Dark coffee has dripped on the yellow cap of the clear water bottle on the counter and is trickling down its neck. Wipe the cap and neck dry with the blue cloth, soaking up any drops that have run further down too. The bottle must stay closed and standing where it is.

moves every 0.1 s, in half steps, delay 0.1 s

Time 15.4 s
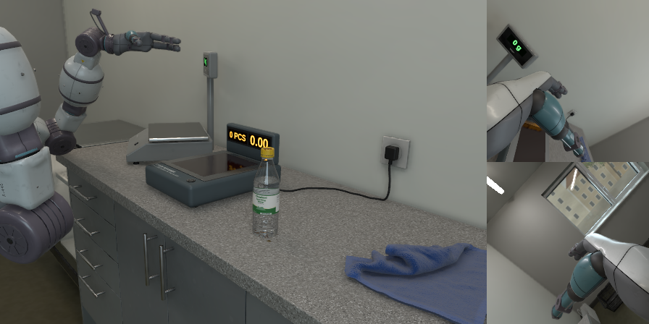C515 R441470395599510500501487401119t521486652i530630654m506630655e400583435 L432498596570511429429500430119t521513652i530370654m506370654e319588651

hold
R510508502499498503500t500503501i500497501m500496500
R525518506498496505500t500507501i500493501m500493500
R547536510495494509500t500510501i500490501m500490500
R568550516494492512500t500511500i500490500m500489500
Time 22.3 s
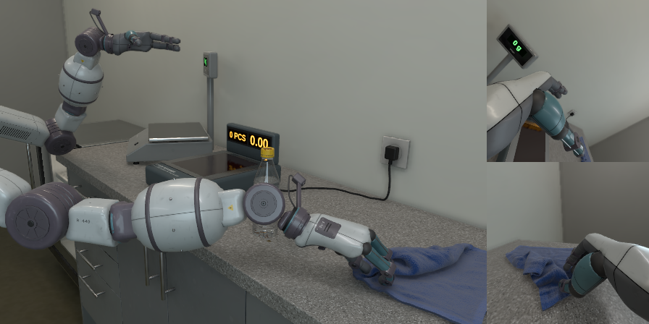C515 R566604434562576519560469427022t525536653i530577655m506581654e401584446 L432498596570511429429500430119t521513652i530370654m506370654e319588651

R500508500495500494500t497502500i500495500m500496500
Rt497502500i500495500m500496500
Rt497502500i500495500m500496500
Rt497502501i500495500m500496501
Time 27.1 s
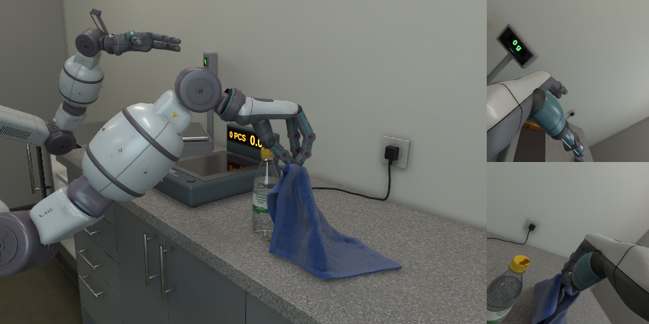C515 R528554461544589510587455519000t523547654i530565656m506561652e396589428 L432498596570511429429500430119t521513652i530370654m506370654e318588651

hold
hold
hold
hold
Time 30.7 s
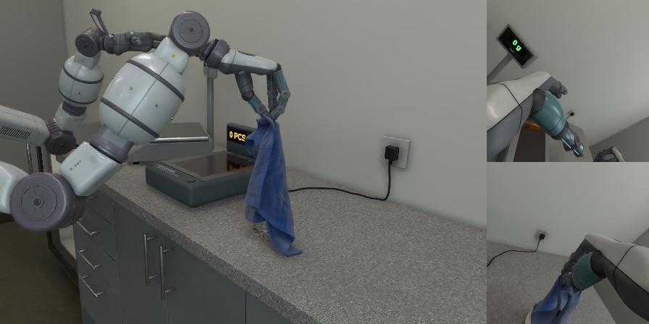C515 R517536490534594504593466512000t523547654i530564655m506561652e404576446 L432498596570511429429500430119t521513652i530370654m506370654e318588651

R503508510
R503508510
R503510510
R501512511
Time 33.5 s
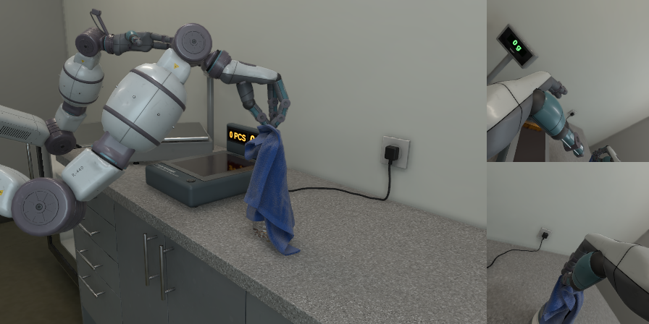C515 R517539492534594504593466512000t523547654i530564656m506561652e404578447 L432498596570511429429500430119t521513652i530370654m506370654e318588651

R488476448
R489486441e495498458
R487496437
R488500443
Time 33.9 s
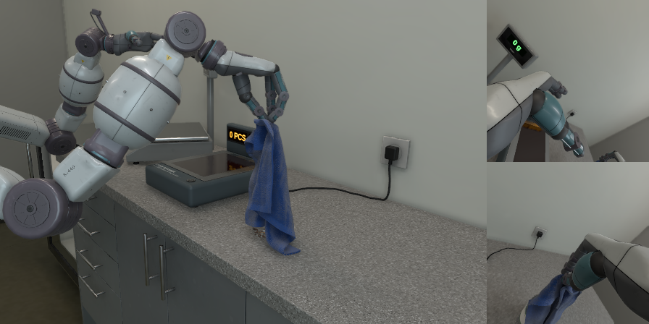C515 R515536481534594504593465512000t523547654i530564656m506561652e403578439 L432499596570511429429500430119t521513652i530370654m506370654e318588651

R489500454
R494502474
hold
hold
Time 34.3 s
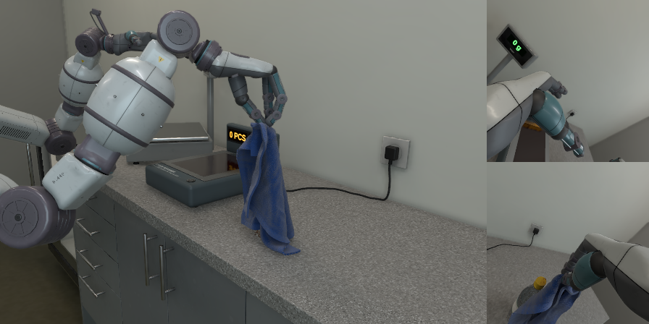C515 R514536474534594505593466512000t523547654i530564656m506561652e402579435 L432498596570511429429500430119t521513652i530370654m506370654e319588651

hold
hold
hold
hold
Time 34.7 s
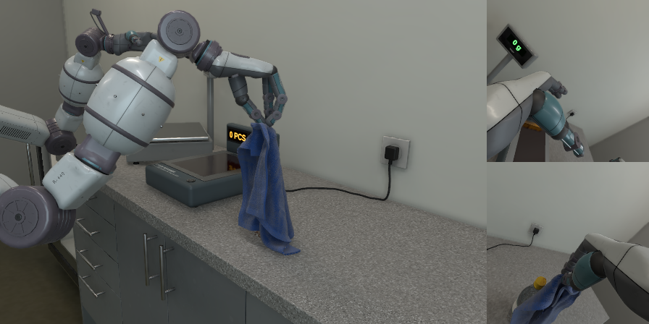C515 R514536474534594504593466512000t523547654i530564656m506561652e402579435 L432498596570511429429500430119t521513652i530370654m506370654e319588651

hold
hold
hold
hold
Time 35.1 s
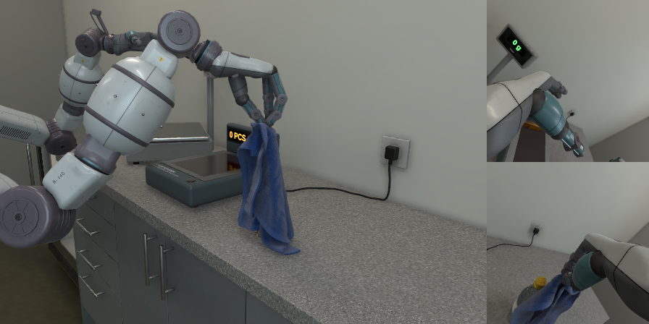C515 R514536474534594504593466512000t523547654i530564656m506561652e402579436 L432498596570511429429500430119t521513652i530370654m506370654e319588651

hold
hold
hold
hold
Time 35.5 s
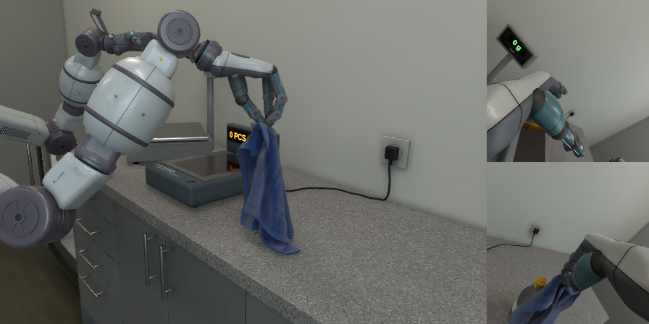C515 R514536474534594504593466512000t523547654i530564656m506561652e402579436 L432498596570511429429500430119t521513652i530370654m506370654e319588651

hold
hold
hold
hold
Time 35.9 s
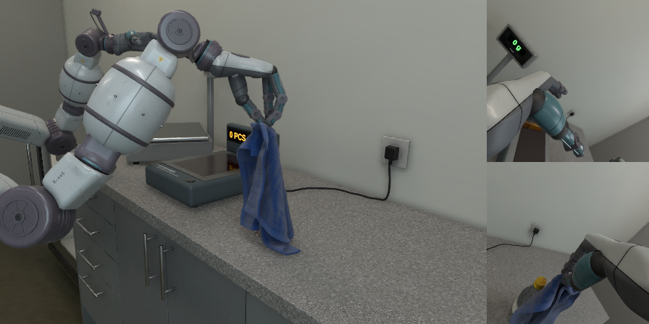C515 R514536474534594504593466512000t523547654i530564656m506561652e402579436 L432498596570511429429500430119t521513652i530370654m506370654e319588651

hold
hold
hold
hold
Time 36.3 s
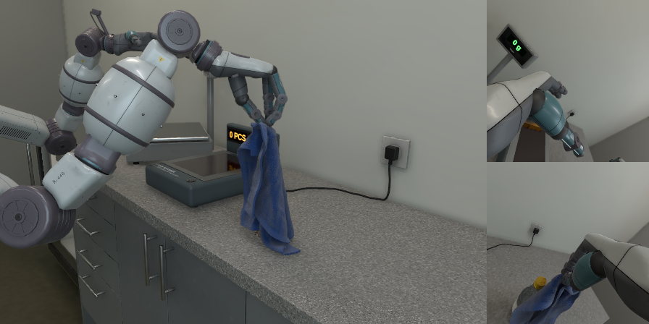C515 R514536474534594504593466512000t523547654i530564656m506561652e402579436 L432498596570511429429500430119t521513652i530370654m506370654e319588651

hold
hold
hold
hold
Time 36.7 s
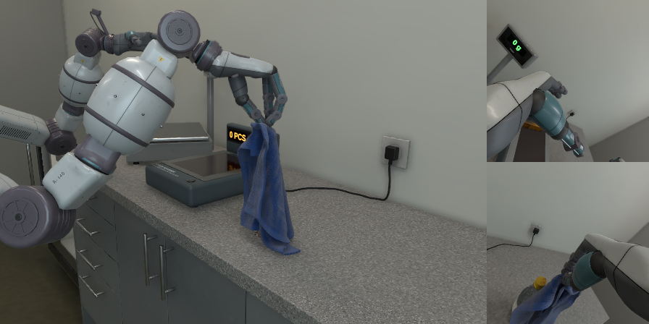C515 R514536474534594504593466512000t523547654i530564656m506561652e402579436 L432498596570511429429500430119t521513652i530370654m506370654e319588651

hold
hold
hold
hold
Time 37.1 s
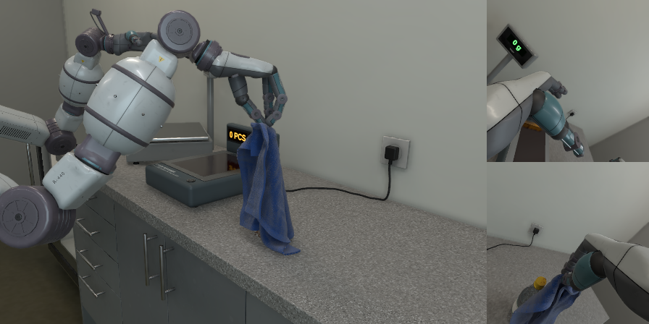C515 R514536474534594504593466512000t523547654i530564656m506561652e402579436 L432498596570511429429500430119t521513652i530370654m506370654e319588651

hold
hold
hold
hold
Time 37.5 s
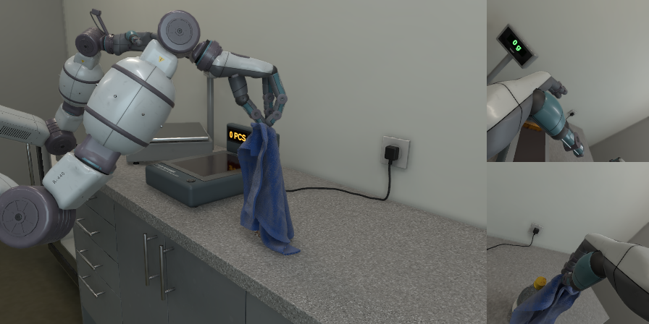C515 R514536474534594504593466512000t523547654i530564656m506561652e402579436 L432498596570511429429500430119t521513652i530370654m506370654e319588651

R516494506
R534490510
R544486519
R542488522
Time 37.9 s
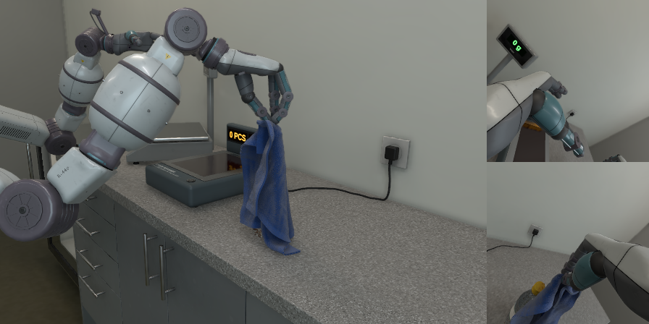C515 R519534476534594504593466512000t523547654i530564656m506561652e404574439 L432498596570511429429500430119t521513652i530370654m506370654e319588651

R519490526
R493496528
R477500527
R473502526
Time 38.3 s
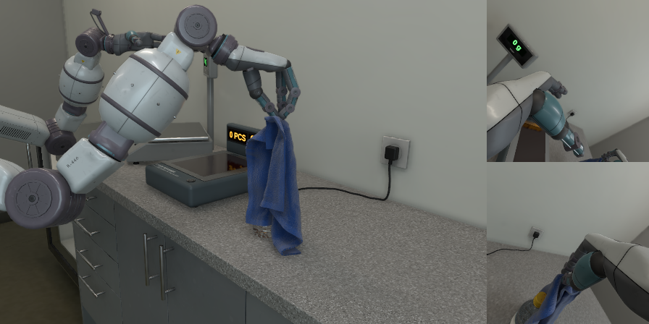C515 R520533482534594504593466512000t523547654i530564656m506561652e405573442 L432498596570511429429500430119t521513652i530370654m506370654e319588651

R474504524
R477506522
R478508519
R480510519
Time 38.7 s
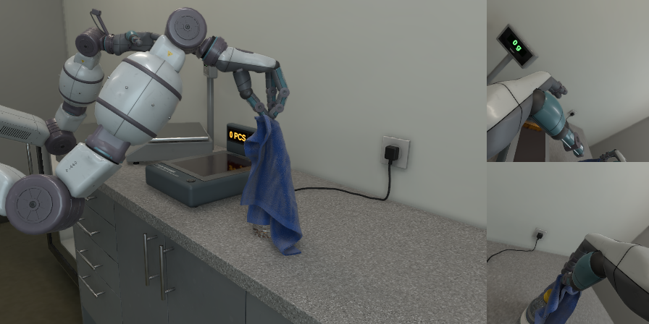C515 R515534486534594504593465512000t523547654i530564656m506561652e404577443 L432498596570511429429500430119t521513652i530370654m506370654e319588651

R482510518
R482512518
R483516515
R484518512
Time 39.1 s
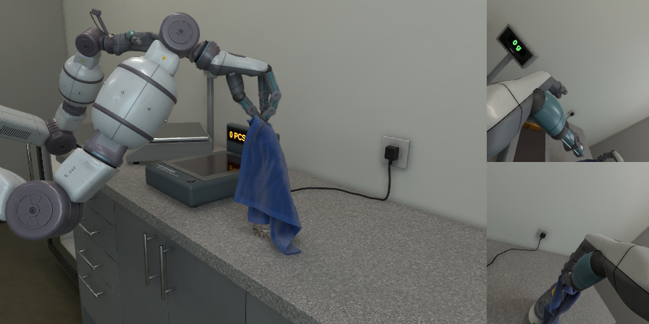C515 R511537490534594504593465512000t523547654i530564656m506561652e403580444 L432498596570511429429500430119t521513652i530370654m506370654e319588651

R487518511
R489518510501500502500
R489522510
R489522510
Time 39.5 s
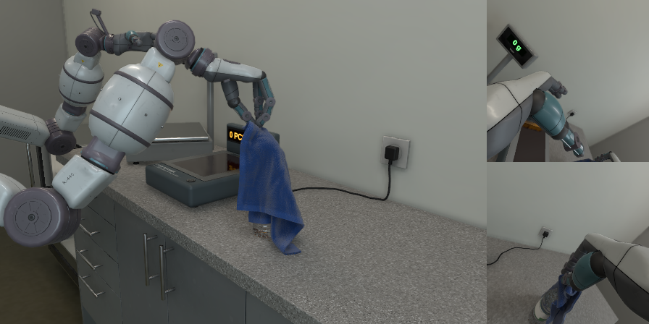C515 R508541492534594505593466512000t523547654i530564656m506561652e401584444 L432498596570511429429500430119t521513652i530370654m506370654e319588651

R492522511
R494522510
R495524507
R496522506
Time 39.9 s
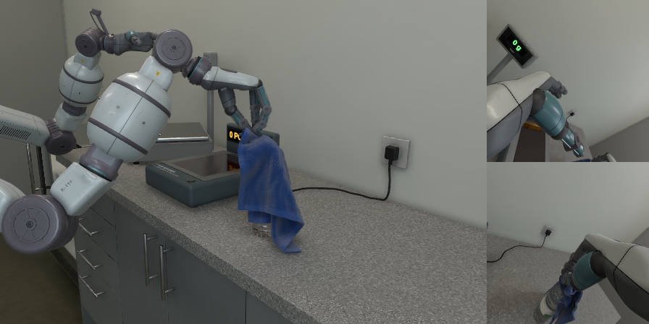C515 R507546494534594505593466512000t523547654i530564656m506561652e400588444 L432498596570511429429500430119t521513652i530370654m506370654e319588651

R498522505
R498522505
R496518502
R495512498
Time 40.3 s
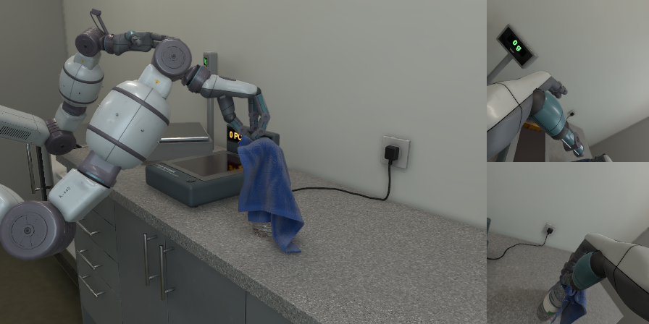C515 R506550495534594505593466512000t523547654i530564656m506561652e398591444 L432498596570511429429500430119t521513652i530370654m506370654e319588651

R496504495
R497498495
R504484494
R508470494
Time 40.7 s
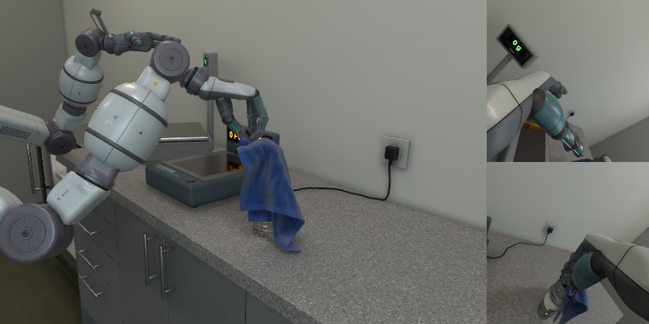C515 R506549494534594505593466512000t523547654i530564656m506561652e398590443 L432498596570511429429500430119t521513652i530370654m506370654e319588651

R512462492
R514460491
R519460484
R524460477
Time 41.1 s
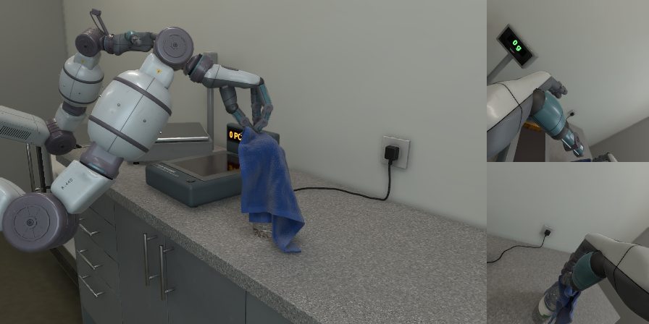C515 R509541492533594505593466512000t523547654i530564656m506561652e401584444 L432498596570511429429500430119t521513652i530370654m506370654e319588651

R531466467
R535474461
R537486453
R538496450
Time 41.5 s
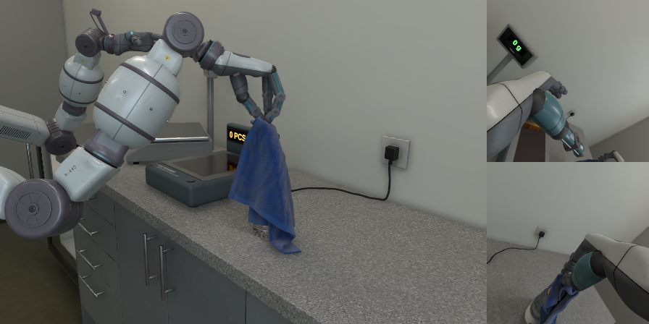C515 R516536484533594505594467512000t523547654i530564656m506561652e404577442 L432498596570511429429500430119t521513652i530370654m506370654e319588651

R533500453499500498500
R527500460
R516500477
hold
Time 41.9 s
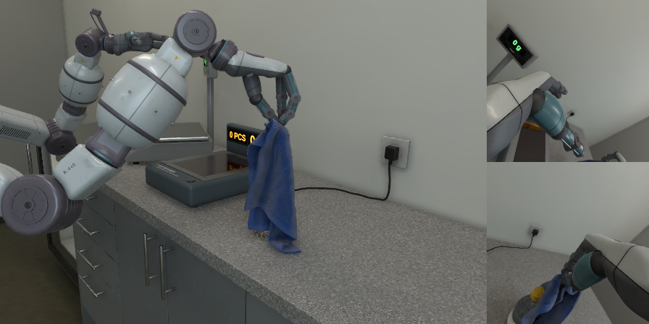C515 R522536476533594504593466512000t523547654i530564656m506561652e404574440 L432498596570511429429500430119t521513652i530370654m506370654e319588651

hold
hold
R500500500
hold
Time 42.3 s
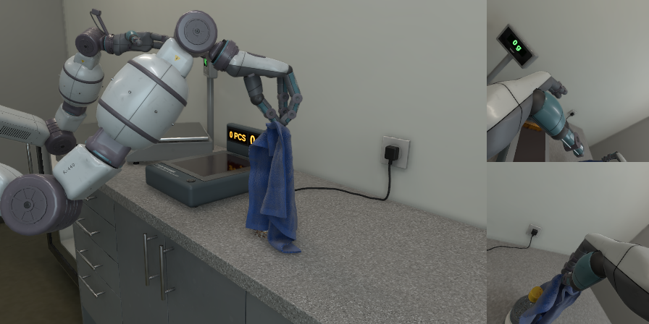C515 R522536476534594504593466512000t523547654i530564656m506561652e404574440 L432498596570511429429500430119t521513652i530370654m506370654e319588651

hold
hold
hold
hold
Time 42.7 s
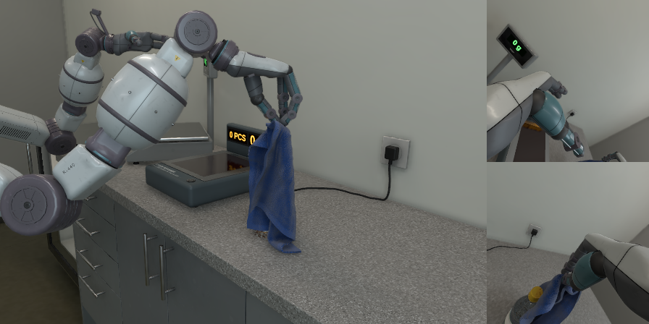C515 R522536476534594504593466512000t523547654i530564656m506561652e404574439 L432498596570511429429500430119t521513652i530370654m506370654e319588651

hold
hold
hold
hold
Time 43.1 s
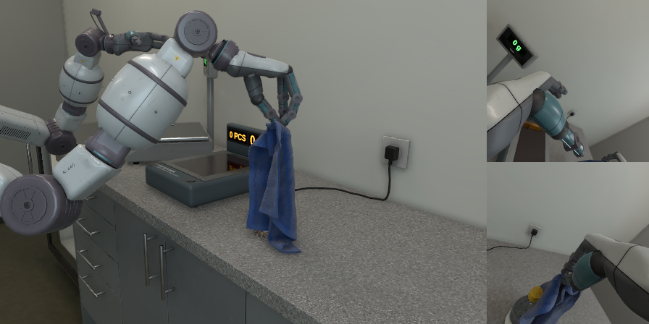C515 R522536476534594504593466512000t523547654i530564656m506561652e404574439 L432498596570511429429500430119t521513652i530370654m506370654e319588651

hold
hold
hold
hold
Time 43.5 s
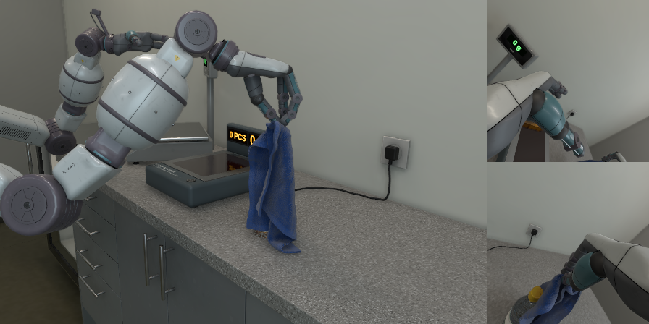C515 R522536476534594504593466512000t523547654i530564656m506561652e404574439 L432498596570511429429500430119t521513652i530370654m506370654e319588651

hold
hold
hold
hold
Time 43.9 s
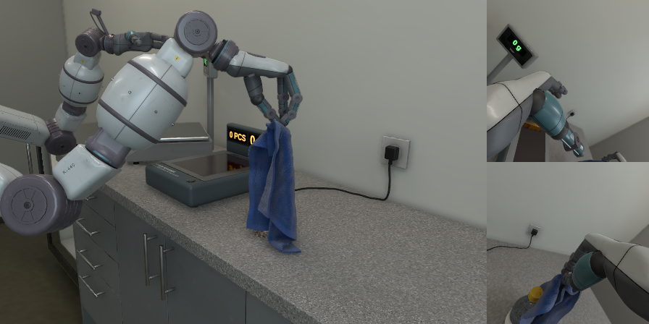C515 R522536476534594504593466512000t523547654i530564656m506561652e404574440 L432498596570511429429500430119t521513652i530370654m506370654e319588651

hold
hold
hold
hold
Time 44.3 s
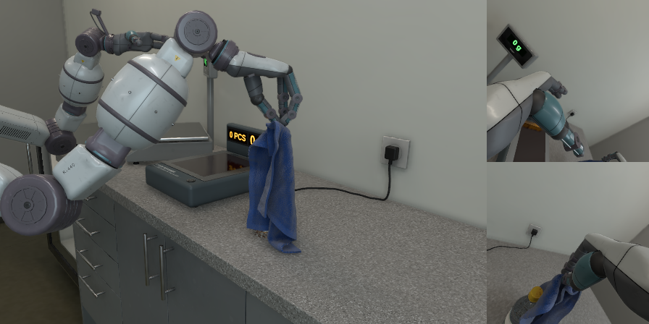C515 R522536476534594504593466512000t523547654i530564656m506561652e404574440 L432498596570511429429500430119t521513652i530370654m506370654e319588651

hold
hold
hold
hold
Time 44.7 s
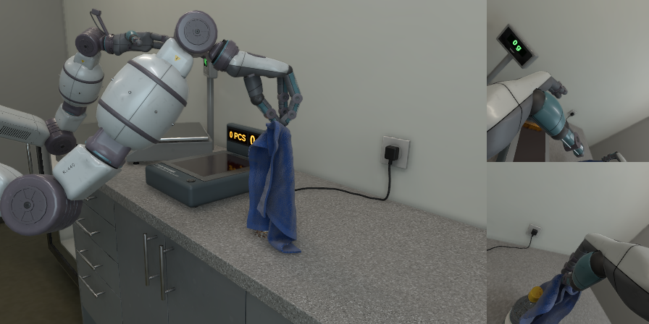C515 R522536476534594504593466512000t523547654i530564656m506561652e404574440 L432498596570511429429500430119t521513652i530370654m506370654e319588651

hold
hold
hold
hold
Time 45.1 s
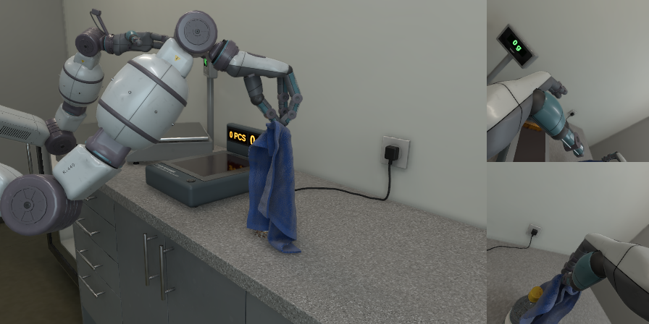C515 R522536476534594504593466512000t523547654i530564656m506561652e404574440 L432498596570511429429500430119t521513652i530370654m506370654e319588651

hold
hold
hold
hold
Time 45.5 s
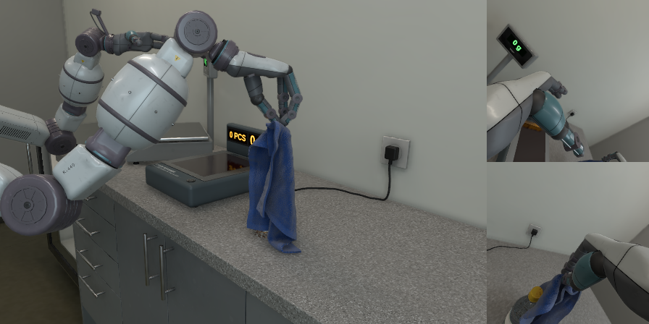C515 R522536476534594504593466512000t523547654i530565656m506561652e404574440 L432498596570511429429500430119t521513652i530370654m506370654e319588651

hold
hold
R491498513
R482496527
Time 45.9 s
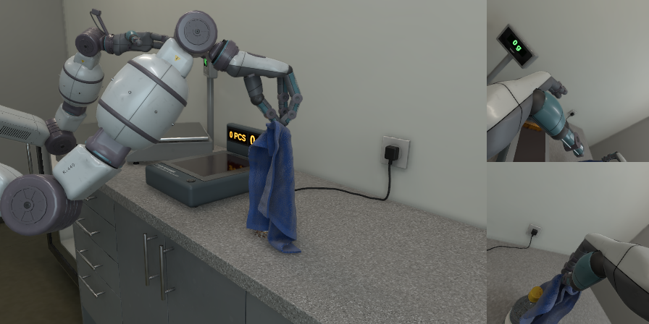C515 R521536477534594504593466512000t523547654i530565656m506561652e404574440 L432498596570511429429500430119t521513652i530370654m506370654e318588651

R475494536
R476494538
R481500538
R486506536
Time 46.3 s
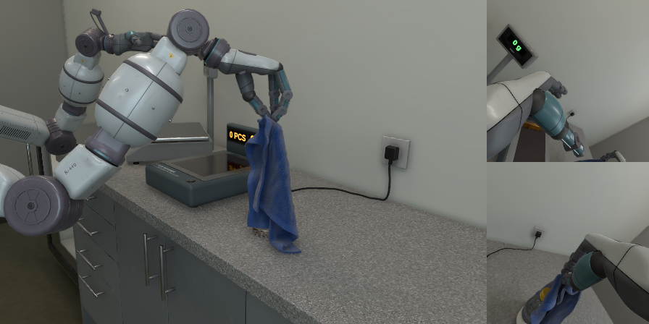C515 R516535484534594504593466512000t523547654i530565656m506561652e404576443 L432498596570511429429500430119t521513652i530370654m506370654e319588651

R489510537
R491512536
R492516530
R494520525e495512504
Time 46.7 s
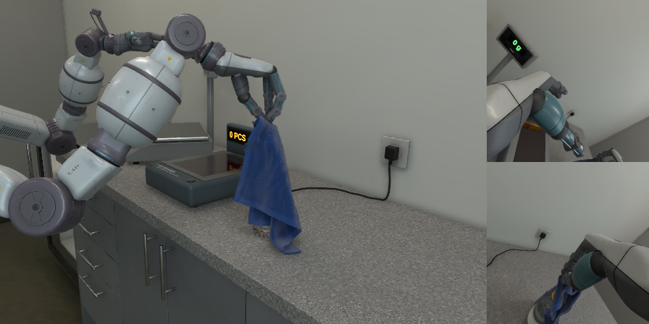C515 R514538491534594504593466512000t523547654i530565656m506561652e404579446 L432498596570511429429500430119t521513652i530370654m506370654e319588651

R493524523e495514503
R494526520
R496528520
R497526517
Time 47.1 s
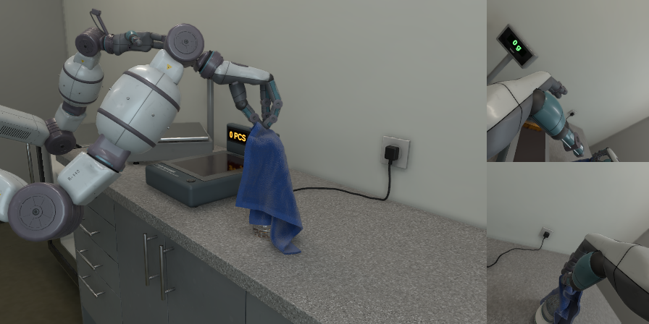C515 R513543496534594504593466512000t523547654i530565656m506561652e402582447 L432498596570511429429500430119t521513652i530370654m506370654e318588651

R496526515
R496526511
R497526508
R499528507
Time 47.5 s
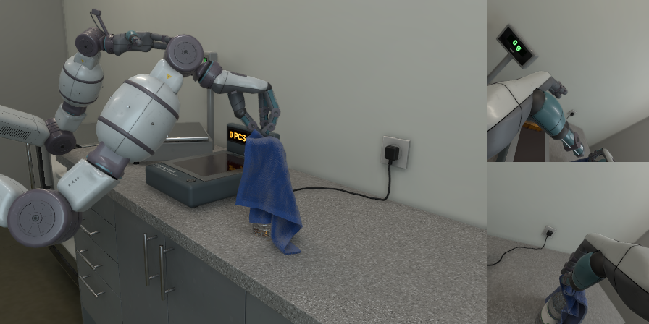C515 R512548498534594504593466512000t523547654i530565656m506561652e401586447 L432498596570511429429500430119t521513652i530370654m506370654e318588651

R500530504
R499528503
R500528500
R502526499
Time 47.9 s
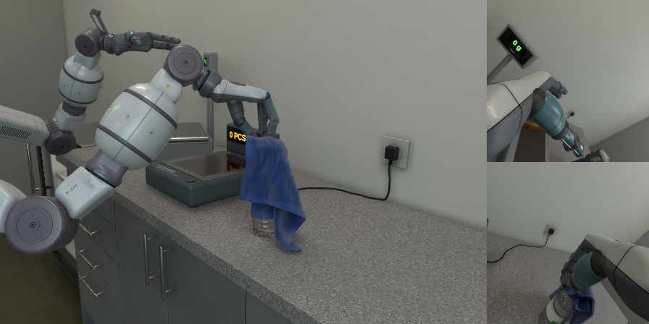C515 R512553499534594504593466512000t523547654i530565656m506561652e399589447 L432498596570511429429500430119t521513652i530370654m506370654e318588651

R503524496
R502520495
R502520495
R502518495
